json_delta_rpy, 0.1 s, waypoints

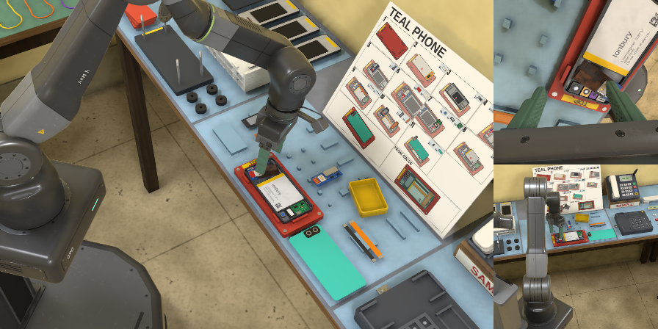R 521 226 35, -14 -14 -98, -22 -96 17, 75. Base. Camera 696 -682 1087, -16 63 -76, 97 24 0

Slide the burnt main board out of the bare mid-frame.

{"arm": {"position": {"x": -3.1, "y": -7.3, "z": 7.1}, "rotation": {"roll": 3.5, "pitch": 0.1, "yaw": 10.2}, "grip": 0.54}, "base": {"forward": -0.1, "left": 0.0, "turn_left": 0.0}}
